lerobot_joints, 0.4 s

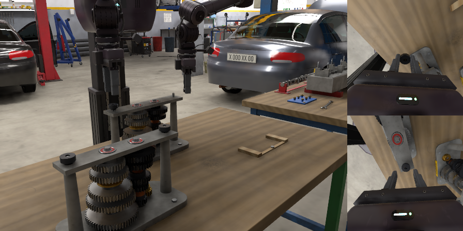R joints 91 49 -100 117 -81 -4 -112, 403 -179 243, 0 0 -100, 100 0 0, 44. L joints 81 48 -106 130 -76 -19 54, 304 158 184, 0 0 -100, 90 -44 0, 27. Torso joints 854. Base. Camera 1292 -512 439, -82 50 -29, 53 85 -1
{"right_j1.pos": 90.7, "right_j2.pos": 48.6, "right_j3.pos": -100.4, "right_j4.pos": 117.2, "right_j5.pos": -80.8, "right_j6.pos": -4.3, "right_j7.pos": -111.6, "right_grip.pos": 40, "left_j1.pos": 81.0, "left_j2.pos": 48.2, "left_j3.pos": -105.9, "left_j4.pos": 130.0, "left_j5.pos": -76.0, "left_j6.pos": -19.2, "left_j7.pos": 54.0, "left_grip.pos": 24, "t1.pos": 854.1, "forward.pos": 0.0, "left.pos": 0.0, "turn_left.pos": 0.0}

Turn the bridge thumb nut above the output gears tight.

{"right_j1.pos": 91.7, "right_j2.pos": 48.9, "right_j3.pos": -99.6, "right_j4.pos": 117.9, "right_j5.pos": -81.8, "right_j6.pos": -3.0, "right_j7.pos": -111.2, "right_grip.pos": 40, "left_j1.pos": 95.8, "left_j2.pos": 28.3, "left_j3.pos": -110.3, "left_j4.pos": 122.9, "left_j5.pos": -72.6, "left_j6.pos": -5.3, "left_j7.pos": 83.6, "left_grip.pos": 0, "t1.pos": 844.6, "forward.pos": -0.1, "left.pos": 0.1, "turn_left.pos": 0.0}
